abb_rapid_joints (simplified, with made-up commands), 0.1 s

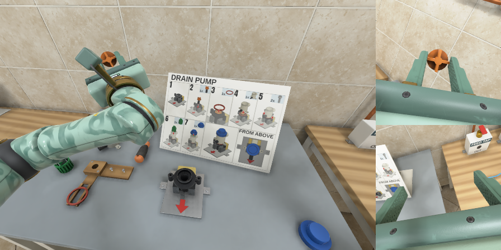R joints 66 101 -12 128 -119 96 10, 433 -422 389, 77 -8 -64, -8 -100 3, 110. L joints 79 34 -63 126 79 156 6, 559 250 368, 78 60 20, 55 -80 24, 35. Torso joints 242. Base. Head 8 39. Camera 193 11 487, 77 10 -63, 13 -99 0
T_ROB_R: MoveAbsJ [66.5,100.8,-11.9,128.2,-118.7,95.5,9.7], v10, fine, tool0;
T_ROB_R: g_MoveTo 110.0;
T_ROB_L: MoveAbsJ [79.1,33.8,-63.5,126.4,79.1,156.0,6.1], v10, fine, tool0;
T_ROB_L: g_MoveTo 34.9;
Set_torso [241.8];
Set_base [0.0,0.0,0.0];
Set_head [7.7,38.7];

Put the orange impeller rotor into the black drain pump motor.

T_ROB_R: MoveAbsJ [66.7,100.9,-12.2,128.3,-118.6,95.4,9.8], v20, fine, tool0;
T_ROB_L: MoveAbsJ [80.3,32.0,-64.0,127.5,92.7,158.9,7.0], v300, fine, tool0;
T_ROB_L: g_MoveTo 25.0;
Set_base [0.0,0.1,0.0];
